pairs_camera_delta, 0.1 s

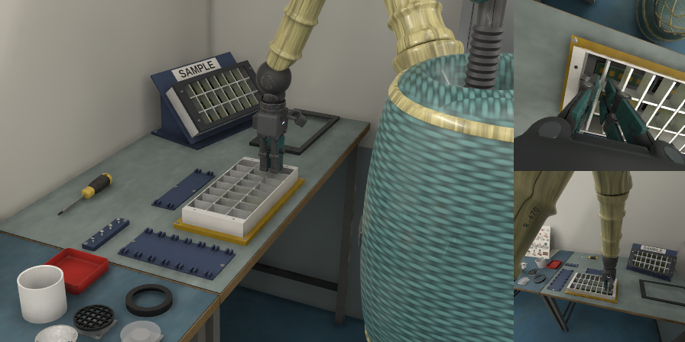R 37 -19 1760, -2 91 42, -41 38 -83, 13. Base. Camera 790, 2 -91 -42

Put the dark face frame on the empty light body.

position x=+11 y=-35 z=+11 rotation rx=-0.2 ry=+8.0 rz=+3.7 | base forward=+0 left=+0 turn_left=+0.0
